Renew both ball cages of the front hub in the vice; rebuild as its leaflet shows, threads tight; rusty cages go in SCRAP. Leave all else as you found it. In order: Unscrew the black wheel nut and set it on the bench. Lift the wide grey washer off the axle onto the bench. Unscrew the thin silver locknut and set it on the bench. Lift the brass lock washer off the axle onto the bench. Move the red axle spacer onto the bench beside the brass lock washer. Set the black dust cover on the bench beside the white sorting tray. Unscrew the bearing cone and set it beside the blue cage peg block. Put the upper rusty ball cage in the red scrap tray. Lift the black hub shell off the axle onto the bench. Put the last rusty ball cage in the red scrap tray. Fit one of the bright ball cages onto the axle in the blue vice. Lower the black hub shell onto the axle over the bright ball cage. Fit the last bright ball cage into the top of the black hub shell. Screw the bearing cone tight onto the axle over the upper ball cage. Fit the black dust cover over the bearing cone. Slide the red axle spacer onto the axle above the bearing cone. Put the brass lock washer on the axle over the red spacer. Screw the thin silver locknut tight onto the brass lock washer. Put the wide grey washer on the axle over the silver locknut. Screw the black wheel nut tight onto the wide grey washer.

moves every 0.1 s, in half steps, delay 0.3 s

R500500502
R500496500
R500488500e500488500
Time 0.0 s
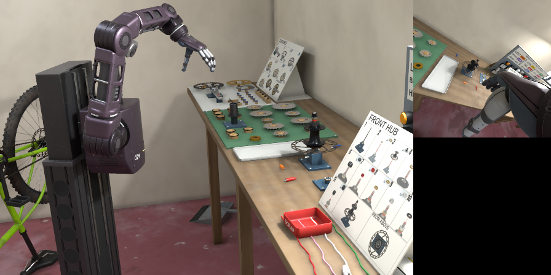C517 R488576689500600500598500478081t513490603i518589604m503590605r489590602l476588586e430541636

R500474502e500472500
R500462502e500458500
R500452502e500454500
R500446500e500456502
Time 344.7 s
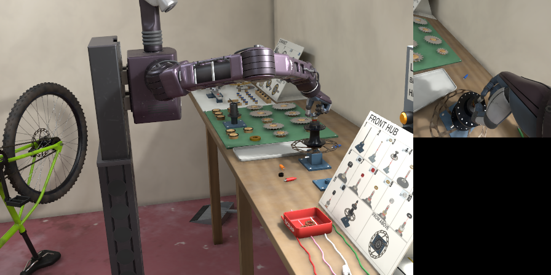C517 R584622682489598518586500551009t515523591i515553592m505537557r492535551l482534546e530562609

Ri499505499m500499504
Rm500500505l500500501
R497488503r500500502l500500501
R497470503m500500502l500500501
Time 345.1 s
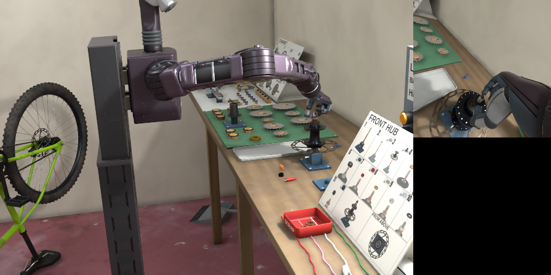C517 R584622682489598518586500551017t514518591i514558593m505537556r492535551l482534546e530562609

R498458501t500500499r500500502l500500501
R498458501m500500501r500499502l501499503
R497470503l501499502
R497486503
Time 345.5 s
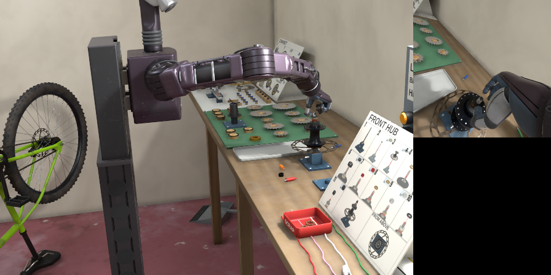C517 R584619682489598518586500551018t514518591i514561592m505537561r492535553l481534548e530561609

hold
hold
Rt500499501i500501501
Rt500495507i499507508
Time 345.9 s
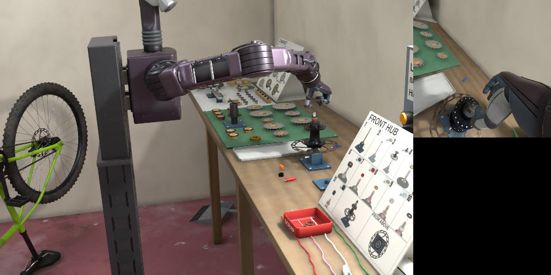C517 R584613682489598518586500551018t514518590i514561592m505537562r492534555l482533550e529558609

Rt500486513i498517513
Rt500477512i499522511
Rt500476506i500518504
Rt499484501i501511500
Ri501505499
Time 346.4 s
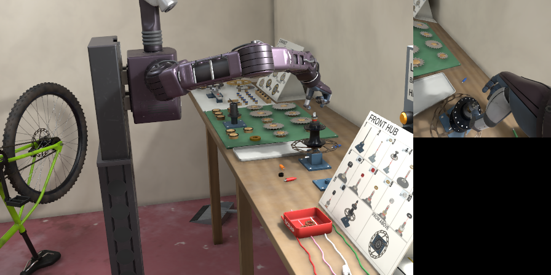C517 R584613682489598518586500551033t514509600i512573603m505537562r492534555l482533550e529558609

hold
hold
R493488498t500512501i500484501
R485480493
R471484483497500499500t500515501i500486501
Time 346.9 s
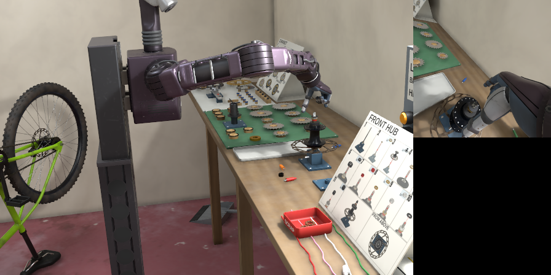C517 R584613682489598518586500551061t513489603i513589604m505537562r492534555l482533550e529558609

R457494475497500497500t500512500i500488500e473484465
R450504471497500497500t500513500i500487500
R449508469495500498500t500513500i500488500
R451514469t500510500i500495500
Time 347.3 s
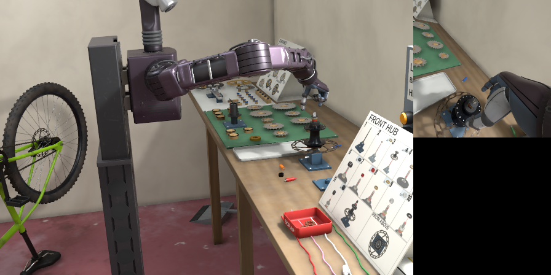C517 R580611680490598517586500551039t513503605i513573605m505537562r492534555l482533550e527557606

R453516470496500499500t500501500i500499500
R455522474495500498500t500502499i501493499m500500499r500500499l500500499
R455526475495500498500t500503500i500497500m500500501r499500500l500500501
R458532477495500498500t500504499i500497499m500499500r499500500l501500500
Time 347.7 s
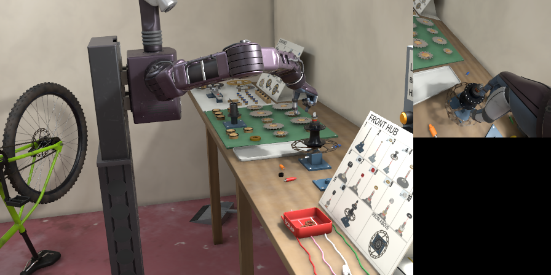C517 R570613673492599515586500551019t513517605i513560605m505537562r492534555l482533550e521556598

R460538478495500498500t499503500i499502500m500500501r500500501l500500501
R465542480493500498500t500503500i500497500m500500499r501500500l500500499
R471546483493500498500t499499500i499502500m500501500l500500501
R474548486495500498500t500504499i500496499m500500499r500500499l500500499e491518486
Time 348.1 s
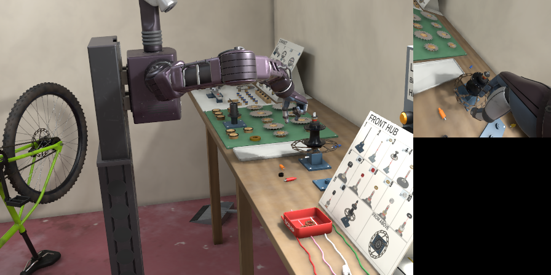C517 R561619667494599511586499551014t513520604i513557605m505536562r491534555l482533550e516559591

R476552487495500498500t500499500i500502500m500500501r499500500l500500501
R480554490494500496500
R482556491494500496500t500499501r500500501
R485556495495500498500
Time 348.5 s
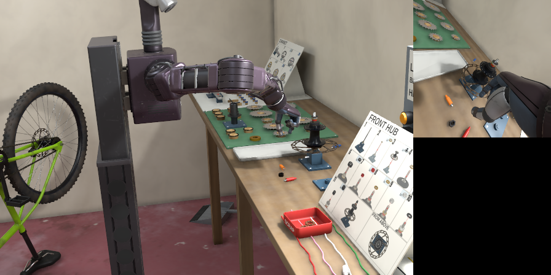C517 R556629663496600507586500551012t513522604i513556604m505537562r492534555l482533550e514564588

R488556496495500498500
R490556497495500498500l500500499
R493558498
R495558498497500497500e512528511
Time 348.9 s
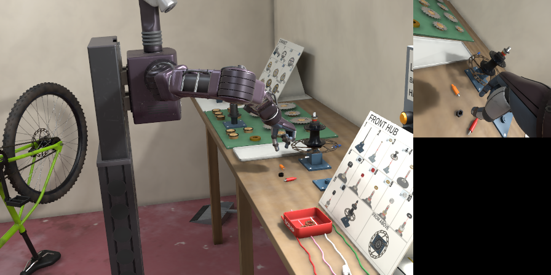C517 R553640661498600504586500551014t513521605i513558605m505537563r492534556l482533551e515570588

R496556499
R496544501497500499500
R497534503
R499518503
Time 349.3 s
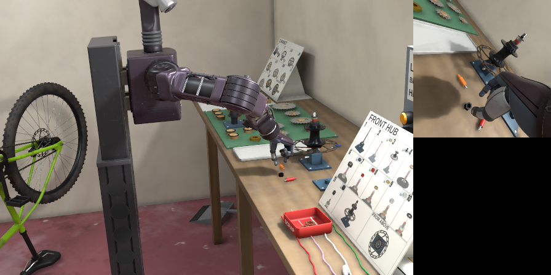C517 R551652660500600501586500551014t513521605i513558605m505537563r492534556l482533550e517577589

hold
hold
hold
R498506501500504500500
